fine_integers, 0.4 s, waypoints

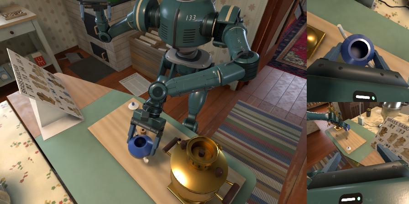R 286 -347 362, 72 52 -46, 63 -77 13, 110. L 661 99 105, 62 -2 -78, -4 -100 0, 89. Base. Camera 930 323 672, -60 -36 -71, -47 88 -4
28646,-34652,36206,-23148,-9272,-14705,11000,66076,9897,10495,29553,-620,10320,8913,0,0,0

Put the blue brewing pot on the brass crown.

28626,-34631,36238,-23151,-9276,-14707,11000,66434,13613,25158,30028,1849,10398,7921,-2,2,0
